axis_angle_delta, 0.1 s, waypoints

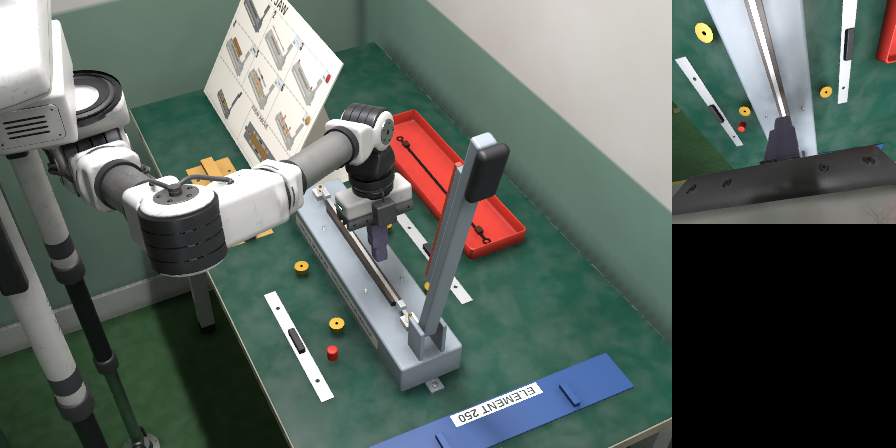R 643 -153 124, 3 -18 -98, 99 16 1, 0. Base. Camera 359 -1028 1055, 17 71 -69, 96 -27 -3

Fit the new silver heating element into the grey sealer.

position: -1.3 6.4 -0.1; rotation: 0.99 0.14 0.00 3.2; gripper: 0.0
